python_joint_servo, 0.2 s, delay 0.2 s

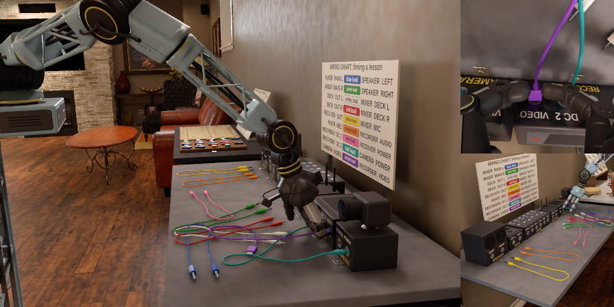R joints 58 73 37 78 -57 25 -82, 795 -473 43, 38 -6 -93, 14 99 0, 13, tips 0 -21 158, 30 125 156, 0 15 161, -30 126 155. Torso joints 642. Camera 285 -1398 469, 29 94 -20, 95 -30 -3
arm.servo_j([1.013, 1.275, 0.651, 1.361, -0.994, 0.431, -1.430])
arm.gripper.move(0.013)
arm.move_thumb(0.000, -0.021, 0.158)
arm.move_index(0.030, 0.125, 0.156)
arm.move_middle(0.000, 0.015, 0.161)
arm.move_ring(-0.030, 0.126, 0.155)
torso.move(0.642)

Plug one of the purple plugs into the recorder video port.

arm.servo_j([1.013, 1.272, 0.649, 1.366, -0.995, 0.427, -1.429])
arm.move_thumb(0.000, -0.022, 0.158)
arm.move_middle(0.000, 0.016, 0.161)
arm.move_ring(-0.030, 0.126, 0.156)
